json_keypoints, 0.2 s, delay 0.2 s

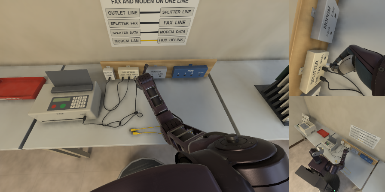R 626 -139 96, 81 44 -39, -5 -60 -80, 1, tips 11 28 105, 14 45 106, 5 38 53, -9 35 47, -18 35 42. Base. Head -19 55. Camera 119 -25 656, 54 -18 -82, -32 -95 0
{"arm": {"points": [528.6, -191.5, 142.1, 626.4, -132.6, 103.8, 625.3, -145.0, 87.3], "thumb": [11.4, 28.1, 104.5], "index": [13.7, 44.7, 105.9], "middle": [5.3, 38.1, 52.8], "ring": [-8.5, 35.3, 47.2], "little": [-18.3, 35.2, 42.5]}, "base": [0.0, 0.0, 0.000], "head": [-0.327, 0.964]}

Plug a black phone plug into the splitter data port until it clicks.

{"arm": {"points": [530.8, -198.3, 102.0, 633.3, -137.4, 85.1, 631.9, -143.6, 66.1], "thumb": [14.3, 47.8, 97.4], "index": [17.7, 24.6, 96.9], "middle": [5.2, 37.5, 53.3], "ring": [-8.7, 35.4, 47.1], "little": [-17.9, 34.7, 42.7]}, "base": [0.1, -0.2, 0.000]}
